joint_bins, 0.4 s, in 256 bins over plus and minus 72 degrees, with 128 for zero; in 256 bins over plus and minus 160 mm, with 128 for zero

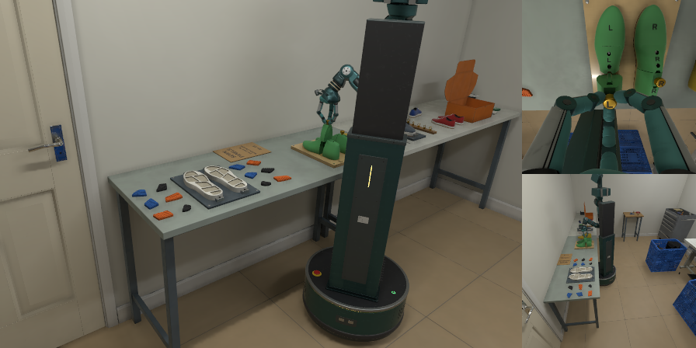R joints -73 -11 137 27 -94 146, 106 252 194, -1 -1 -100, 45 -89 1, 15, tips 0 -15 152, 15 9 152, -13 7 152. Torso joints 829. Base. Camera -1816 -84 776, 86 30 -42, 34 -94 3

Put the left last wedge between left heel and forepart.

128 126 125 128 132 126 0 128 128 128 128 128 128 128 128 128 128 128 128 128
